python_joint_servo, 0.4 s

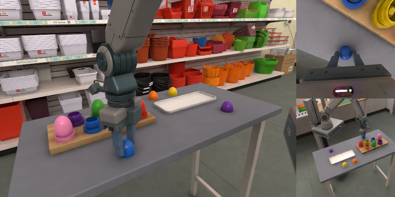R joints -38 46 -33 109 40 37 -21, 536 106 23, 0 0 -100, 0 -100 0, 43. Torso joints 537. Base. Camera 291 424 304, 44 -82 -36, -89 -46 -4
arm.servo_j([-0.665, 0.809, -0.582, 1.895, 0.706, 0.654, -0.358])
arm.gripper.move(0.043)
torso.move(0.537)
base.move(0.000, 0.000, 0.000)

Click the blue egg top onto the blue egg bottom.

arm.servo_j([-0.681, 0.779, -0.606, 1.894, 0.677, 0.686, -0.336])
arm.gripper.move(0.039)
